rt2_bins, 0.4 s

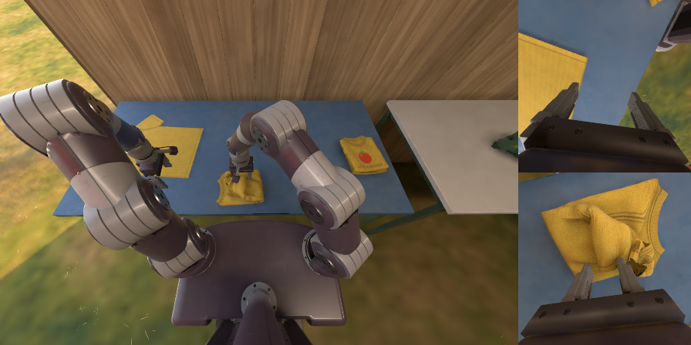R 385 72 63, -1 -1 -100, -3 100 -1, 46. L 347 380 139, 0 0 -100, -99 -10 0, 90. Base. Head 0 60. Camera 9 2 750, 50 0 -87, 0 -100 0

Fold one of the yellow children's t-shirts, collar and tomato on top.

0 128 129 111 129 127 128 132 128 128 128 128 128 128 12 128 128 128 128 128
